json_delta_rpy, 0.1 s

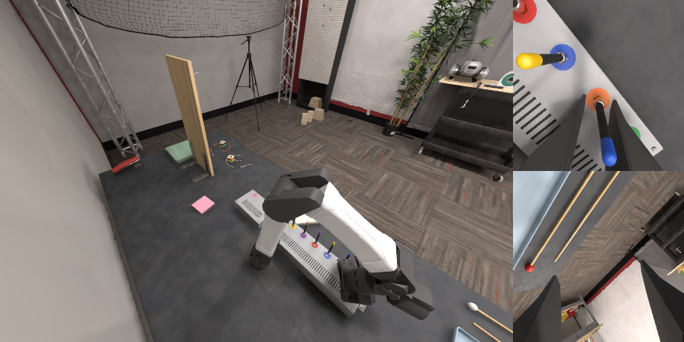R 363 -298 176, 74 4 -67, 37 81 46, 75. L 253 114 62, 20 22 -95, 74 -67 0, 24. Camera -112 70 656, 44 63 -64, 82 -57 0

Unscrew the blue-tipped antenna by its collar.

{"left": {"position": {"x": -0.4, "y": 1.7, "z": 0.0}, "rotation": {"roll": -0.1, "pitch": 0.3, "yaw": -8.9}}}
